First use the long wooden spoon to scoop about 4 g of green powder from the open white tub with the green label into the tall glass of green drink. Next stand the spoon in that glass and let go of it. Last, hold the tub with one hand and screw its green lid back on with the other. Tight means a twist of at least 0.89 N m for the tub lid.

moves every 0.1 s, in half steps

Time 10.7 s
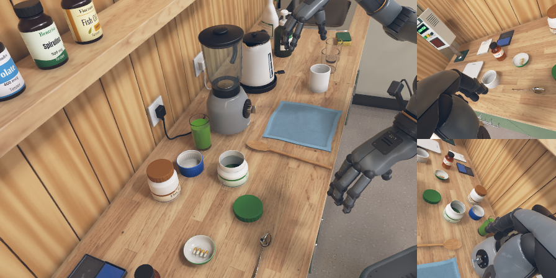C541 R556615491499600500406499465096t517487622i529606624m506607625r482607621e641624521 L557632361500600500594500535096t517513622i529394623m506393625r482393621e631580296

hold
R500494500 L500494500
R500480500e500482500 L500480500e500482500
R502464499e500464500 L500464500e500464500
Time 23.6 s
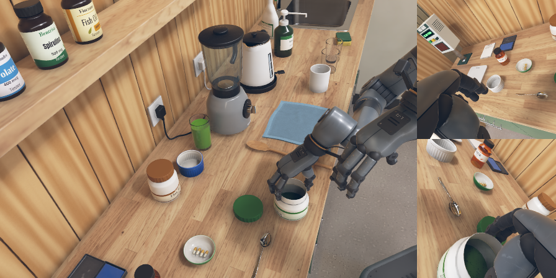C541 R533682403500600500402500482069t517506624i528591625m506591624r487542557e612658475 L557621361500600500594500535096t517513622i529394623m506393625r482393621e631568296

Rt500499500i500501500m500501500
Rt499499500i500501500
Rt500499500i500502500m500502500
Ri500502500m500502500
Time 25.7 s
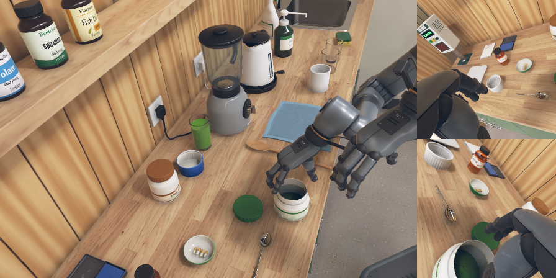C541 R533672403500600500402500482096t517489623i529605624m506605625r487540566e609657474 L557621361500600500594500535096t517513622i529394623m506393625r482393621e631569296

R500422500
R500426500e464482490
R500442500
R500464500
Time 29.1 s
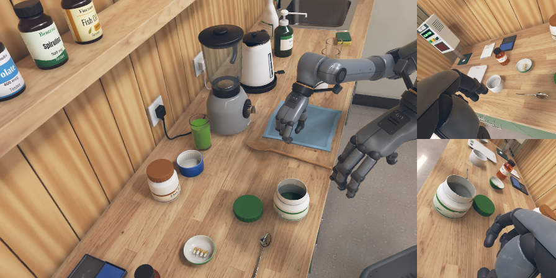C541 R540675450500600500426500432017t517523608i526568609m506544574r487540567e636649501 L557621361500600500594500535096t517513622i529394623m506393625r482393621e631569296

R503556518t501512496i499487495m500500497r500500497
R503550514t500502499i500498499m500501500r500500499
R502542512t499498501i500505502m500500501r500500501
R501532508t499494502
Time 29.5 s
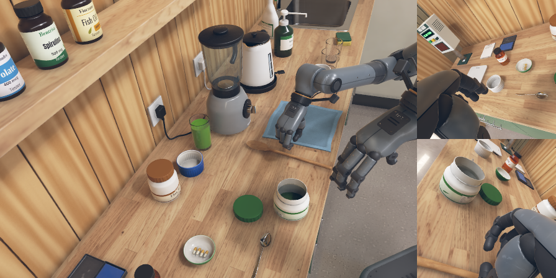C541 R541686453500600500427500432010t518528606i526564607m506544574r487540566e640650500 L557621361500600500594500535096t517513622i529394623m506393625r482393621e631569296

R501520504
R501510502
R501504502
hold
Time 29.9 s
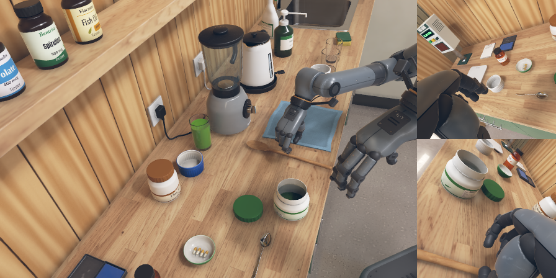C541 R541689454500600500427500432015t517525607i526568609m506544575r487540567e641650500 L557621361500600500594500535096t517513622i529394623m506393625r482393621e631569296

hold
R500510500
R500520500
R500530500
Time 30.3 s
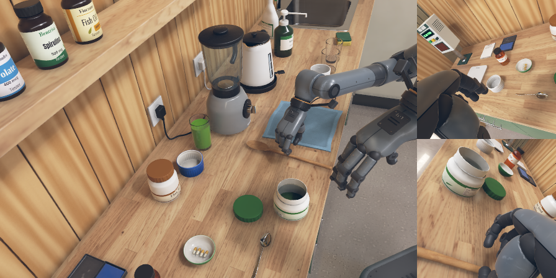C541 R541691454500600500427500432015t517525607i526568609m506544575r487540567e641651499 L557621361500600500594500535096t517513622i529394623m506393625r482393621e631569296

R501536502
R501534502
R500528500
R500528500
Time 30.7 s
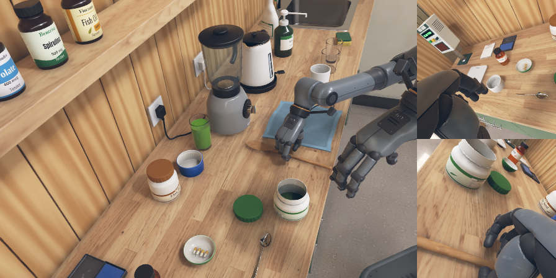C541 R541698455500600500427500432015t517525607i526568609m506544575r487540567e642652498 L557621361500600500594500535096t517513622i529394623m506393625r482393621e631569296

R501526497
R502520499
R500512500
hold
